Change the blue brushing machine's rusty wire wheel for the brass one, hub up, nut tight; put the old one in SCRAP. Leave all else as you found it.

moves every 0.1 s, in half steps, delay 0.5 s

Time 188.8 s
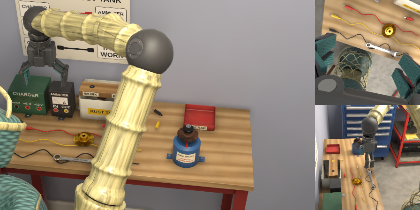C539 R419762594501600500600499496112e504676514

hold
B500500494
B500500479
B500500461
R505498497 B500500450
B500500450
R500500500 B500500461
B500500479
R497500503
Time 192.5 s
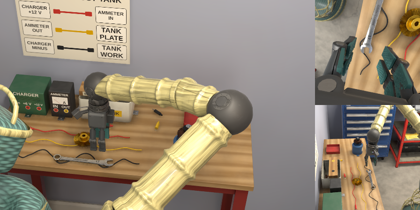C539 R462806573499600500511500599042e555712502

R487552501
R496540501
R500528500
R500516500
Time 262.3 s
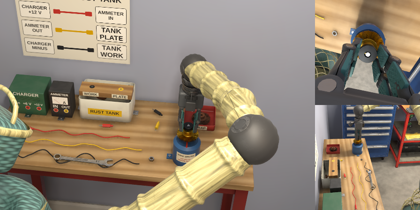C539 R538793581500600500600500490033e564704468

hold
hold
R497500500
hold
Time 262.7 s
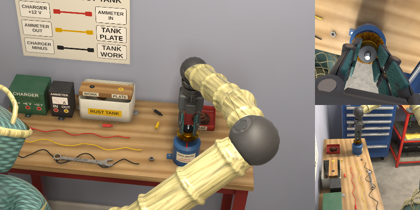C539 R538795582500600500600500490033e565705469

hold
hold
hold
R500472500500500500504
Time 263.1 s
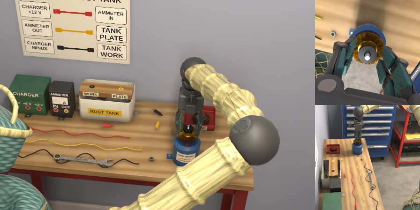C539 R538795582500600500600500490052e565705469

R494446500
R468440497e484476491
R438454493e477474499
R414494491e474474513
R403534490e474480525
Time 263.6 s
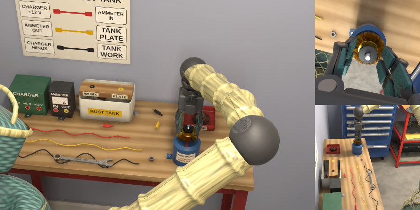C539 R538795582500600500600500490052e565704469

R410568492e479490537
R428588494e483500544
R449600494e491510548
R465602496e497516548
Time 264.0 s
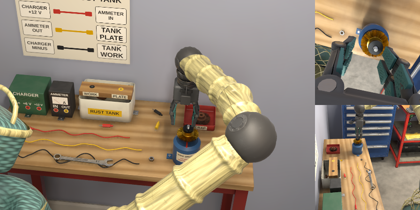C539 R532784581500600500600500490056e561700467

R480586499e500518540
R490564498e503516527
R499532499
hold
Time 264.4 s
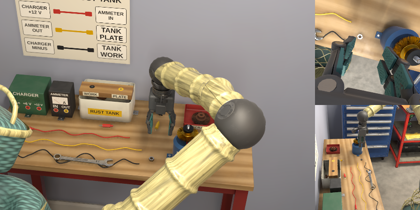C539 R513797579500600500600500490056e556697475

R499500499
hold
hold
hold
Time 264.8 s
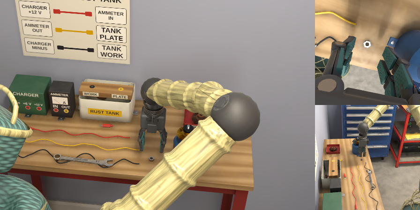C539 R508815578500600500600500490056e555700484

R500520500500500500476
R500542500
R500548503
R499540501e503514521
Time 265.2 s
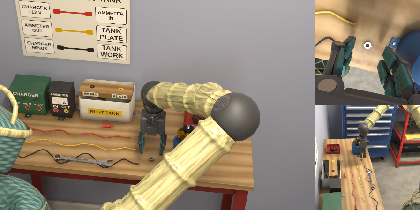C539 R508816578500600500600500490056e555700484

R499530499e505512514
R500524500e502508511
R500512500e500504506
R499504499500500500468e501502501
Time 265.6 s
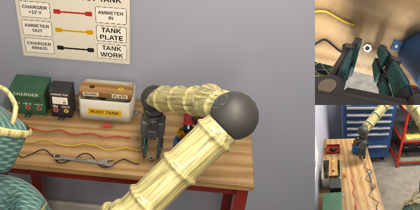C539 R508821578500600500600500490034e555701486

hold
hold
hold
hold
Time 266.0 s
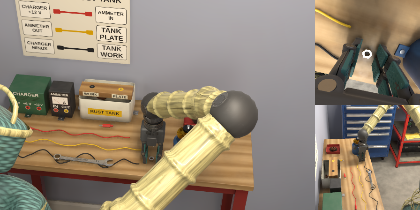C539 R508829578500600500600500490032e555704490

hold
R500474500501490499500
R501450501501474499500
R503434500500444500500e528512465
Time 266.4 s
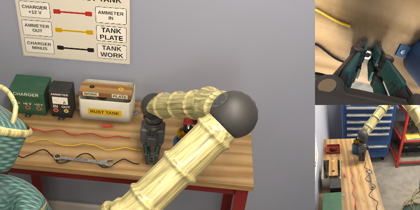C539 R508829578500600500600500490013e556704490

R506432500499416499500e539528463
R510438502500404500500e540532467
R511444501500400500500e537532472
R514448501500400500500e534534478
R517452501500400497500e539548481
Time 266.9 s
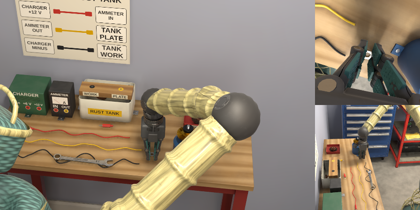C539 R508822578500600501600500505013e556703487

R520454501500400497500e536548484
R521456503500400500500e528536486
R522458504500402500500e521528487
R525462504501402499500e519526488
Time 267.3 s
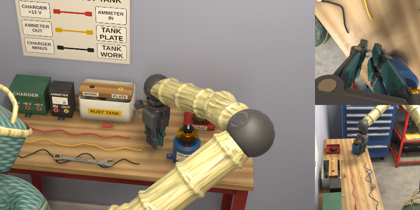C539 R510808579500600500571500570013e565709480

R530464503501404499500e518526490
R531466502500404500500e518526490
R532468503499404499500e515524492
R537468505500404497500e513524491
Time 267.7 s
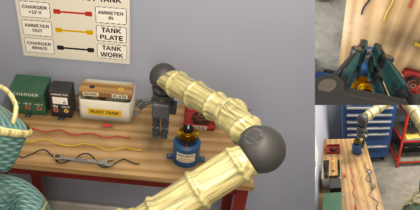C539 R515798579499600500504500600013e572718476

R541470504501404499500e515524490
R547476504500406500500e515526490
R551486506500410500500e516528491
R548498506501418499500e516534494
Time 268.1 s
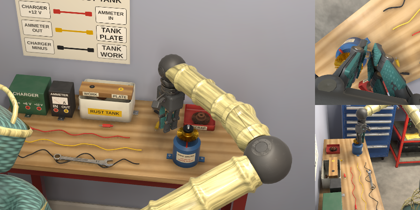C539 R522791580499600500437500577013e576724473

R535512504501436499500e516536497
R518520503500458497500e511528501
R507514502499480499500e504510502
Re501502499
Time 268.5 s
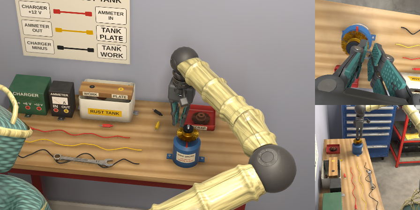C539 R531785581499600500401500517013e580730471

hold
hold
R497508500
R497514500
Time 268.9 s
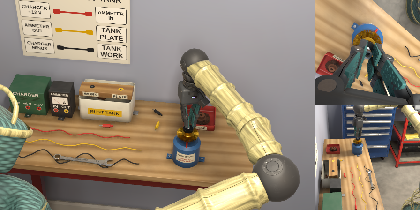C539 R538788582500600500403500476013e583737470

R497516500
R500514500
R500508500
hold
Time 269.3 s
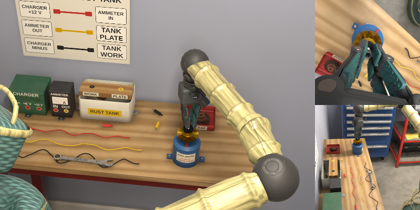C539 R538788582500600500403500475013e583737470

hold
R500504500500544500500
R500504500500588500500
R500502500500604500500e496488496
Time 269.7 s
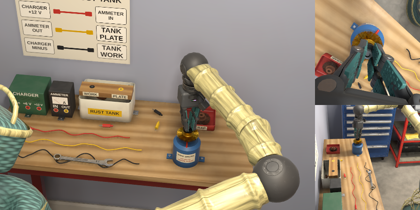C539 R538791582500600500403500475013e583738470

R500502500500604500500
R500502500500604500500
R500502500500604500500e495484497
R499502501499604501500
R500502500499604501500
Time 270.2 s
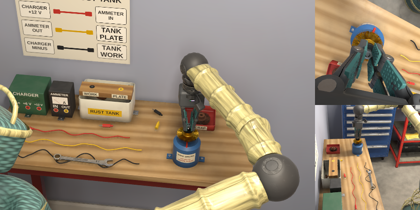C539 R538791582500600500400500506013e583736470

R500502500500604500500e492482497
R500502500500604500500
R500502500499604501500e490480498
R499502501499604501500
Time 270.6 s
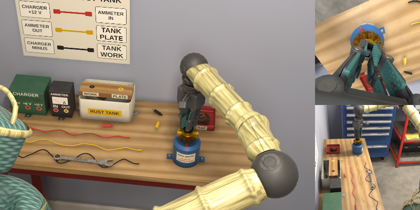C539 R538791582500600500434500575013e581732469

R497502500500604500500e489476499
R497502500500602500500
R499502501499602501500e486474499
R499502501499604501500
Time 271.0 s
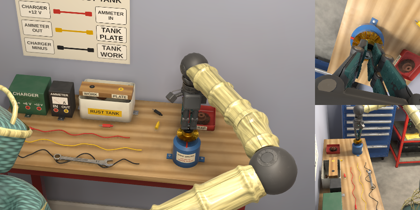C539 R538791582500600500506500600013e579728468

R497502500499606501500e483470499
R497502500499608501500
R497502500499608501500e479466500
R497502500499608501500
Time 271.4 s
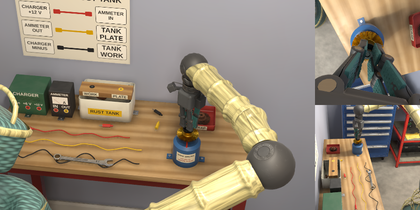C539 R538791582500600500574500567013e577723468

R497500500499608501500e473460500
R497500500499608501500
R497500500500608500500e466456504
R497500500500610500500
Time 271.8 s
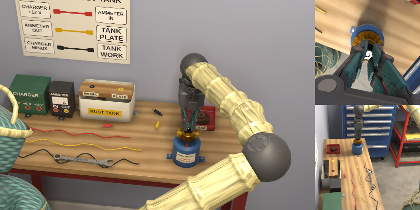C539 R538791582500600500600500494013e573716467

R497500500499612501500e456450507
R497500500499612501500
R496500501499614501500e444446512
R496500501500616500500
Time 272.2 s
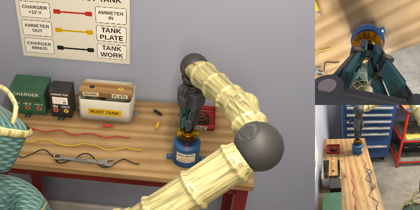C539 R538791582500600500564500423013e567707467

R496500501500618500500e430442517
R496500501499618501500
R499500501499606501500e426450523
R499500501500564500500
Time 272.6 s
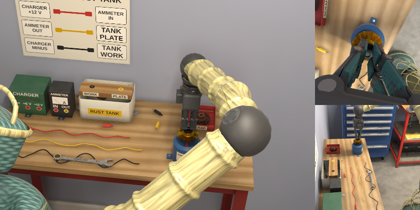C539 R538791582500600500485500401013e557696469

R499500501500522500500
hold
hold
R497500503500500500511
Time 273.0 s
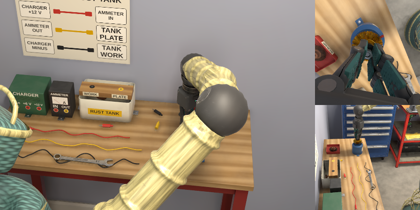C539 R538791582500600500414500449013e542683472

hold
hold
R499498499
R499498499500488500500
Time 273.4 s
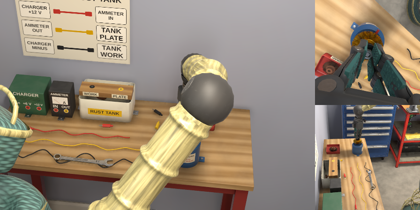C539 R538791582500600500403500476013e536679474

R500500497500444500500e546528486
R501500499500402500500e576550478
R503500500501384499500e581560479
R499500501501382499500e573560483
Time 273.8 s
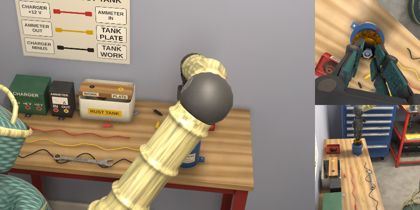C539 R538791582500600500403500476024e536679474

R497498500500384497500e564560488
R499500499500386500500
R500500500500388500500e553556493
R500500500500388500500
